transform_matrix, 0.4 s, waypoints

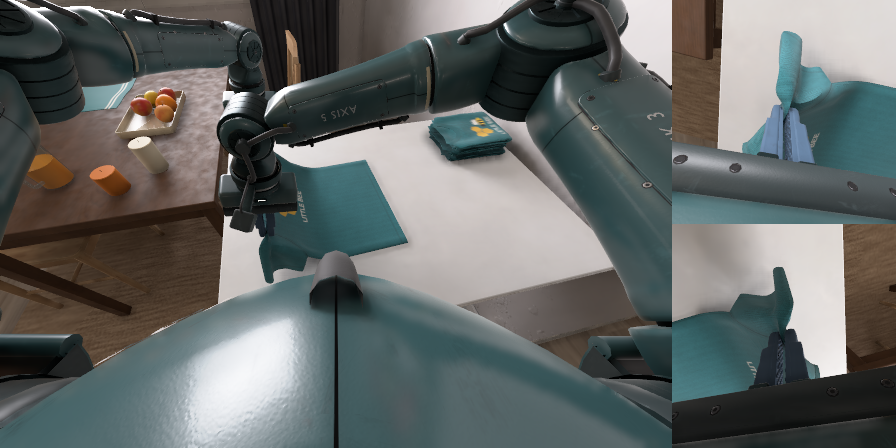R 352 133 919, -3 14 -99, -22 97 14, 5. L 612 195 922, 1 10 -100, 22 -97 -9, 5. Base. Head 0 54. Camera 102 0 1284, 58 0 -81, 0 -100 0
right matrix: -0.975 -0.219 -0.030 0.352 -0.221 0.965 0.139 0.133 -0.002 0.142 -0.990 0.919; gripper: 0.005
left matrix: 0.974 0.224 0.007 0.612 0.223 -0.970 0.097 0.195 0.028 -0.093 -0.995 0.922; gripper: 0.005
base: 0.000 0.000 0.000
head: 0.001 0.948

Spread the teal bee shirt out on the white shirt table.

right matrix: -0.975 -0.215 -0.054 0.343 -0.221 0.950 0.220 0.138 0.004 0.227 -0.974 0.969; gripper: 0.007
left matrix: 0.974 0.225 0.011 0.602 0.220 -0.964 0.152 0.201 0.044 -0.145 -0.988 0.973; gripper: 0.007
